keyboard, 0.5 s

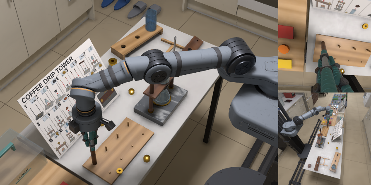R -173 1224 840, 0 100 -1, -31 1 95, 16. Base. Camera 1369, 0 74 67, 100 0 0

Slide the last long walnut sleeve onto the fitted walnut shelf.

> r29 x5
